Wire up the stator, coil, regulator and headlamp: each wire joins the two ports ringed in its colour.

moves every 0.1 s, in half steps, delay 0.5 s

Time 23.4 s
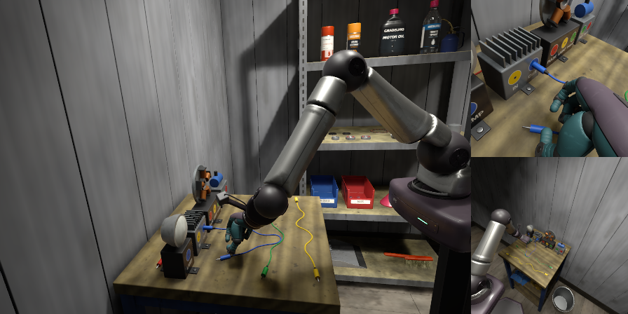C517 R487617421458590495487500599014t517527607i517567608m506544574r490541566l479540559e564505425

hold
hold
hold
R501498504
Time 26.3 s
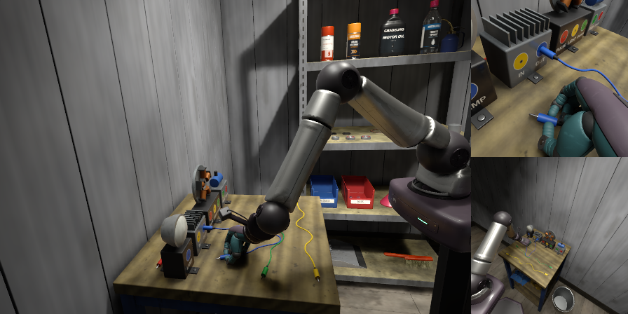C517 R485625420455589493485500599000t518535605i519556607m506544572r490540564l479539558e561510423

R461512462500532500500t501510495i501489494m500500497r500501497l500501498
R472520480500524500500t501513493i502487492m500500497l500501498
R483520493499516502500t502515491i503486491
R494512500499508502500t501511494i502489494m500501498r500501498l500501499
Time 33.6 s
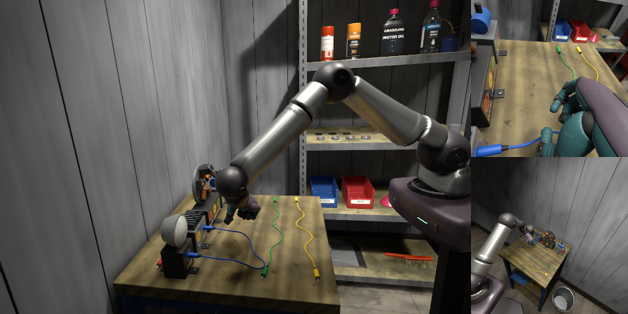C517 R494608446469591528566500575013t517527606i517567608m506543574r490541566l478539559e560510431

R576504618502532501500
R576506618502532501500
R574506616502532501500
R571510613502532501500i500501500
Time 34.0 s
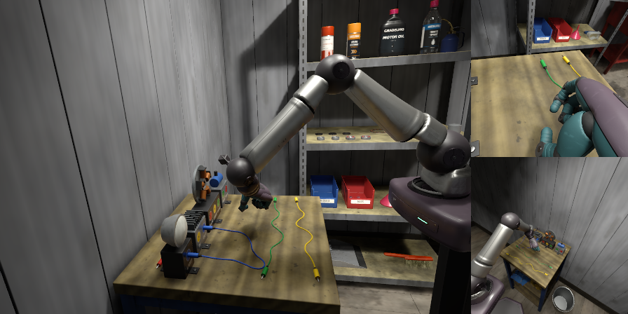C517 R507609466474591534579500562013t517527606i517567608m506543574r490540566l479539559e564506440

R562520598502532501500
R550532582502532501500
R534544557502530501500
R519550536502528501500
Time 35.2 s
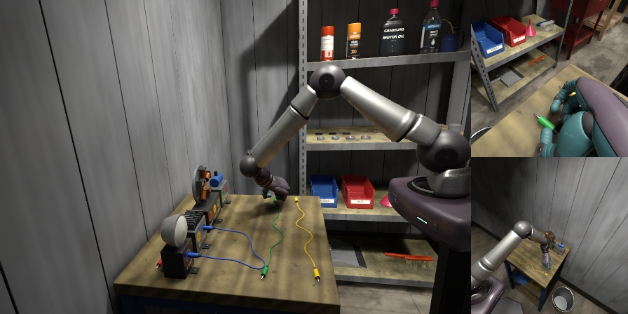C517 R531621505492589545598500517014t517527606i517568608m506544574r490540566l479539559e566511461

R502498499
R503498497
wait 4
R499508502500504500500
R499516502499508502500
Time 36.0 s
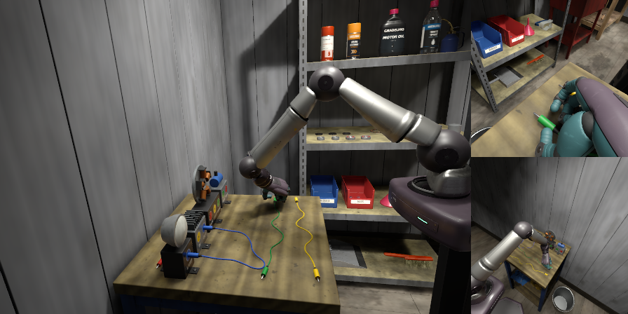C517 R531621505493589545599500517014t517527606i517568608m506544574r490540566l479539559e566512461

R501522502
R502522501t500502500i500499500
R502518501500502500500t500505498i500495498m500500499r500500499
R502514501t500505500i500495500m500500501r500501500
Ri500495500r500500501
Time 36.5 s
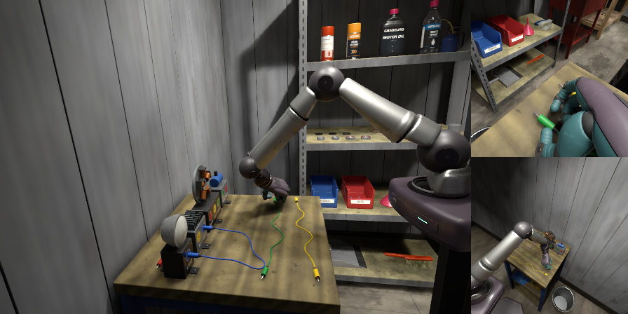C517 R531622505493589545599500516014t517527606i517568608m506544574r490540566l479539559e566513461

R502506499i500496501m500500501r500500501
Ri500495500
Rt500502500i501495500
Rt500503500i501495500
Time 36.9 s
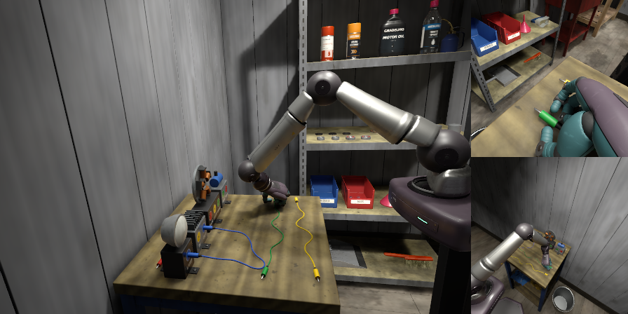C517 R531625506494589545599500513010t517529606i518565607m506544574r490540566l479539559e564516462

Rt499504500i500496500
R502500501t499503499i500497499m500500499r500500499
R502494501t501511494i502490494m500500497r500500497l500500498
R503478503500494500500t502518489i504483488
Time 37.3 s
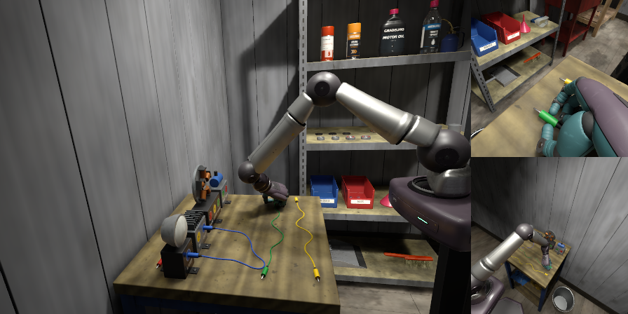C517 R531626506494589545599500513005t518532606i518560607m507543575r490540567l479539559e564516462

R504458507500488500500m500500497r500500497l501500497
R504442522500480500500t502514494i503485492m500500497r500500497
R503436542500476500500t501509497i502490495m500500497r500500497l501501498
R503446571500472500500t501508497i502491495m500500497r500500497l500500498
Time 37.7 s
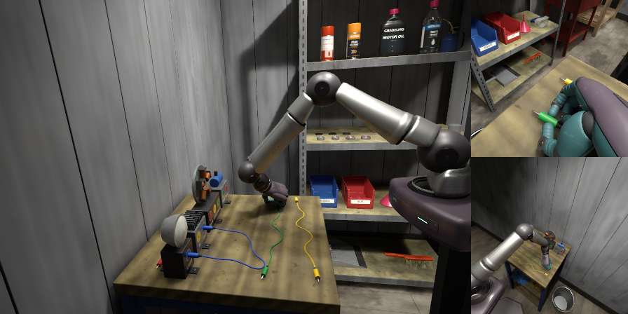C517 R531626506494589545599500513002t518534606i518557608m507543574r490540566l479539559e564516462

R503458596500468500500m500500497r500500497l500500498e532474519
R499472610500466500500m500500497l500500498e526486526
R494478606500464500500m500500497r500501497l500501498
R481484578500462500500t502511495i502488493m500500497l500501498
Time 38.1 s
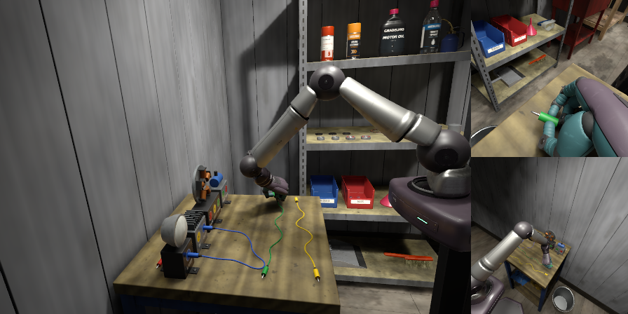C517 R531620508491589544598500520000t518536605i519556607m507543570r490540562l479540556e566512461

R466488541500458500500t502513493i502486491
R444490491502454501500t503515492i504485490m500501498r500501499l500501499
R428492451502448501500t502514492i503485490l500501499
R415492423501446502500t502509495i502489493m500501498r499501498
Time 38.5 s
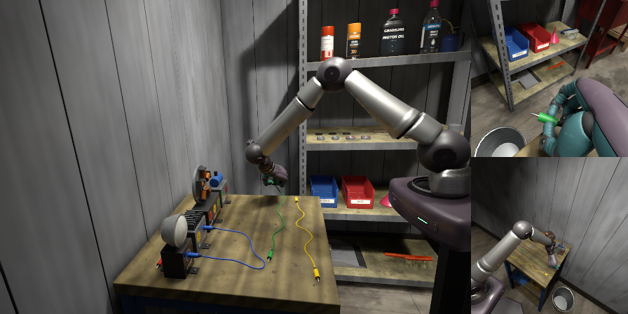C517 R530613523483589541593500537000t517535606i519556608m507544566r490540559l479540553e572507464

R410492411499444502500t502508496i502491494m500501499r499501499
R409494407499444502500
R411496409500444500500r500502500
R416502419500446500500
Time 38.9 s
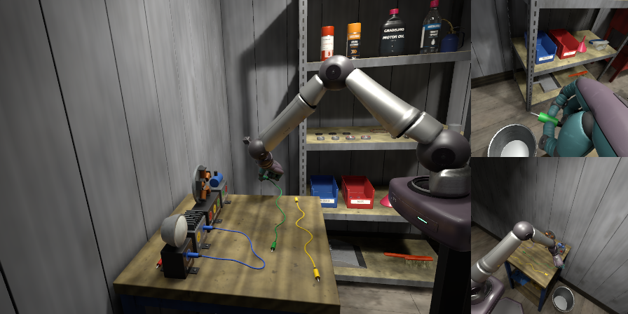C517 R524611529474589536581500559000t517536606i519556608m507544563r490541557l478541552e574506467

R425510434500450500500
R440522453500456500500
R454528471499464502500
R471526486499474502500t502510496i502490494
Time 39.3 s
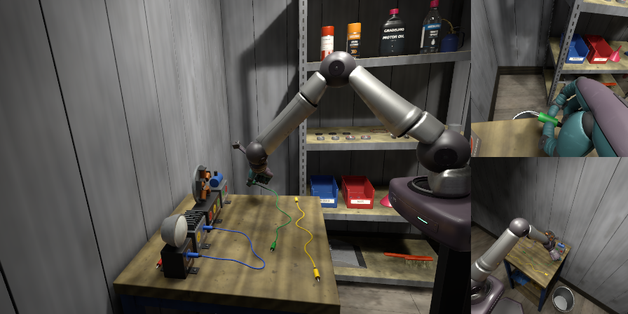C517 R508610514463589526558500581001t518535605i519556608m507545562r490542556l478542551e573503461

R483522495499484502500t502508496i502491494
R494512500500492500500
R499504502500496500500
hold
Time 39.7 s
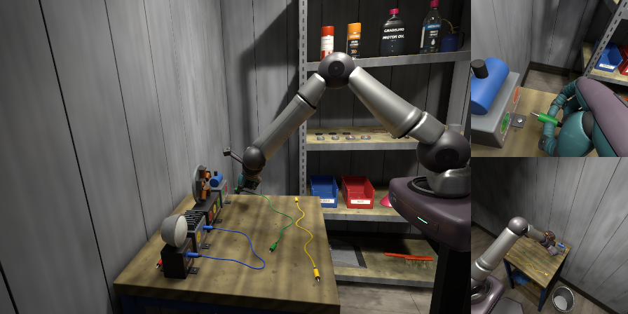C517 R495612503458589515533500594001t518535605i519556608m507545562r490544556l478542551e571504458

R502498501
hold
hold
R496498499499498496500
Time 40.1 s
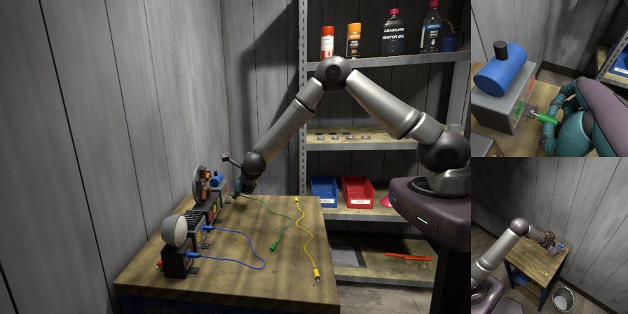C517 R492616502456589510524500597001t518535605i519556608m507545562r490544556l478542551e569506458

R491496502498498493500
R485494502497496489500
R484492504497496489500
R482494504498498491500
R484496504
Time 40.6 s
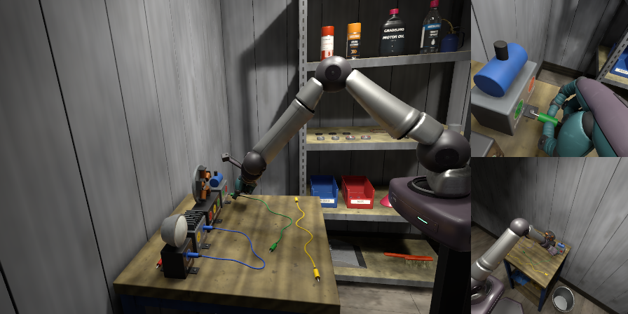C517 R492616502456589510523500597001t518535605i519556608m507545562r490544556l478542551e569506458

R489498503501500498500
R491498502
R496498501
hold
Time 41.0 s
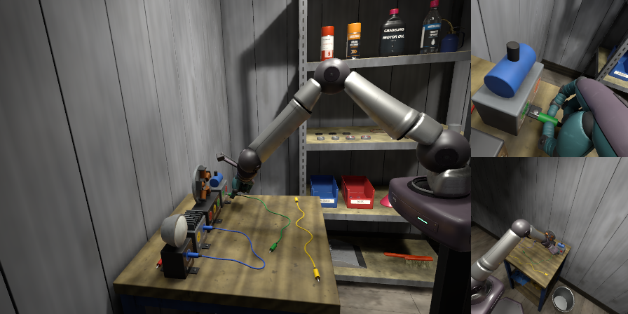C517 R489615503462592508521501598001t518535605i519556608m507545562r490544556l478542551e569508460

Rt502509496i501490493
Rt502512495i502488492
Rt503514494i503486491
Rt503516492i504485489
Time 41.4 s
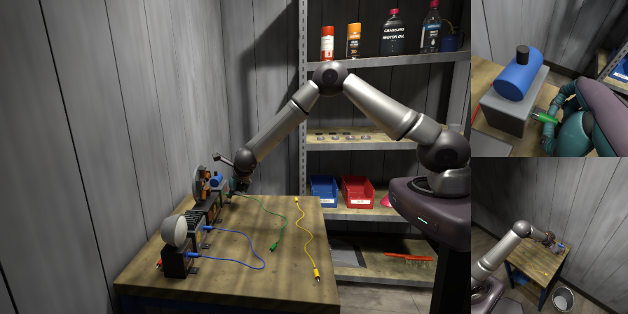C517 R487615503463593508521500598001t518535605i519556607m507545562r490544556l478542551e568509461

R498498501t503519490i504482487
R493498504t504520489i505481486
R490496506t504521489i505480486
R489496503
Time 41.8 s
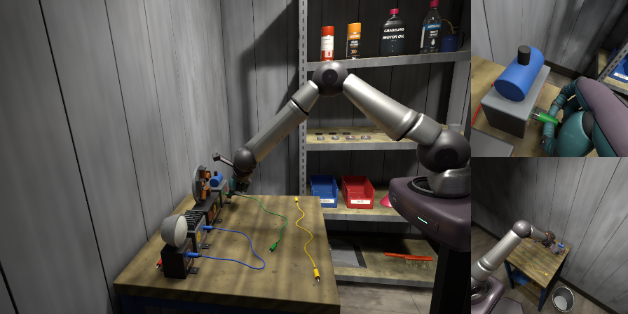C517 R487615503463593508521500598001t518535605i519556607m507545562r490544556l478542551e568509461

R489496503
hold
hold
R491498502
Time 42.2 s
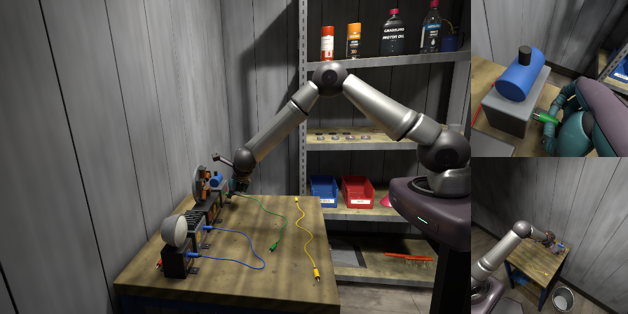C517 R487615503463593508521500598000t517535605i519556607m507545562r490544556l478542551e568510461

R489496501
R487496501
R485496500
R481496501
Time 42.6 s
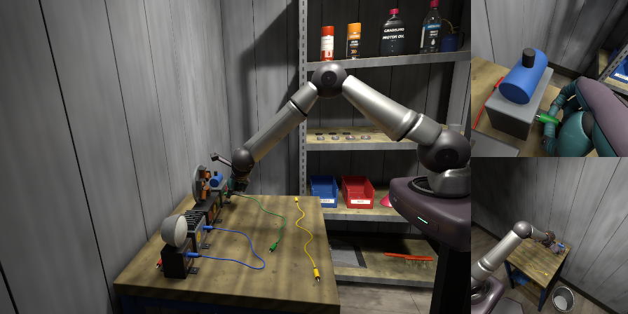C517 R486615504463593508521500598000t516536606i519556608m507545562r490544556l478542551e567511461

R479496501
R477496502t505521487
R475496501
hold
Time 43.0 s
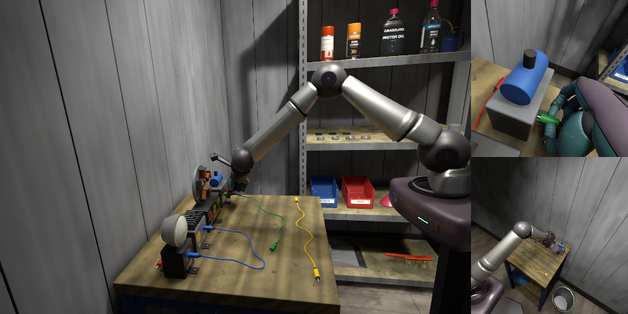C517 R485615504463593508521500598000t515536606i519556608m507545562r490544556l478542551e567511462

hold
hold
R479496502
R475496501
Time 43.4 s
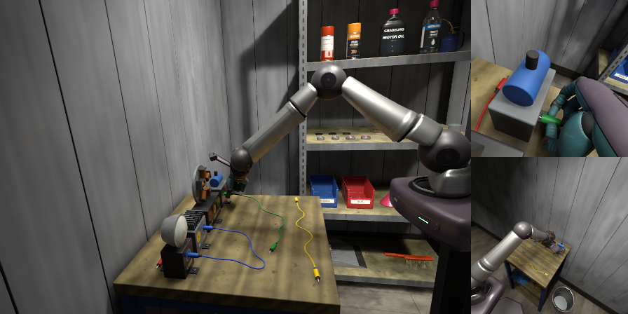C517 R485615504463593508522500598000t513536605i519556608m507545562r490544556l478542551e567512462

R470496502
R468496502
hold
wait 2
R492498500t507515492i503484490
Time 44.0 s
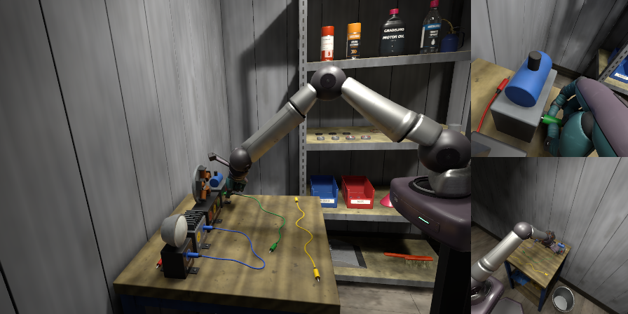C517 R484615504463593508522500598000t511537604i519556608m507545562r490544556l478542551e566513462

R505498497t502505498i501494497
R511500497t500499500i500501500
R513500497t499497501i499503499
R522500496t499496500i500503499
